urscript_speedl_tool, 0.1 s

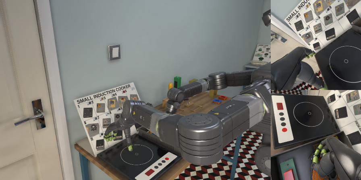R 172 576 927, 34 92 -19, -94 34 -1, 0, tips 17 36 106, 19 54 108, 6 44 67, -10 42 61, -21 40 55. L -71 493 750, 0 100 0, 70 0 -71, 96, tips 15 12 123, 21 -106 124, 4 -106 125, -13 -107 122, -28 -104 102. Base. Camera 627, -1 32 95, 100 2 0

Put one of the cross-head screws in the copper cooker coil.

speedl(in_tool([-0.001, 0.003, 0.012, 0.00, 0.00, 0.00]), a=5) # right
rq_move(255) # right
set_thumb([0.000, 0.000, 0.000]) # right
set_index([0.000, 0.000, 0.000]) # right
set_middle([0.000, 0.000, 0.000]) # right
set_ring([0.000, 0.000, 0.000]) # right
set_little([0.000, 0.000, 0.000]) # right
speedl(in_tool([0.000, 0.000, 0.000, 0.00, 0.00, 0.00]), a=5) # left
rq_move(0) # left
set_thumb([0.000, 0.000, 0.000]) # left
set_index([0.000, 0.000, 0.000]) # left
set_middle([0.000, 0.000, 0.000]) # left
set_ring([0.000, 0.000, 0.000]) # left
set_little([0.000, 0.000, 0.000]) # left
set_base([0.000, 0.000, 0.00])
